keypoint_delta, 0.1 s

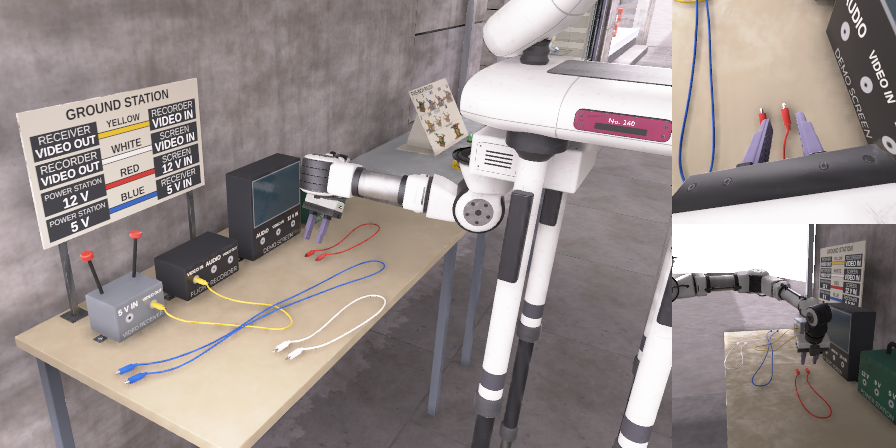R -50 730 1542, -29 87 -39, -80 0 60, 34. Base. Camera 785, 1 41 91, 100 -2 0

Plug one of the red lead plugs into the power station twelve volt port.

R496527495498498497498498497 B500500500
